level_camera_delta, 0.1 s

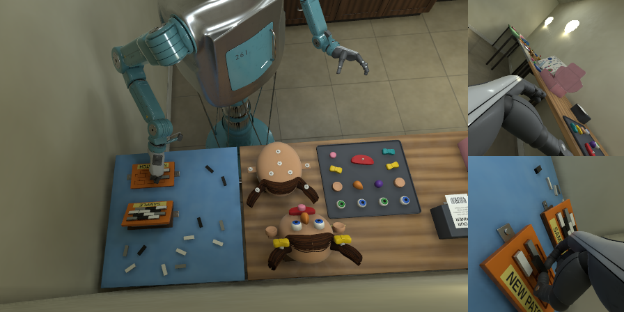R -386 1089 380, -45 89 -3, 6 0 -100, 2, tips 18 34 106, 19 58 108, 7 45 65. L 446 1035 808, 0 0 -100, -100 -2 0, 96, tips 15 12 123, 21 -106 124, 4 -106 125. Base. Camera 1114, -5 92 38, 100 6 0

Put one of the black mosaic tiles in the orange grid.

R500505500501500501498t500503499i500497498m500500500 B500500500
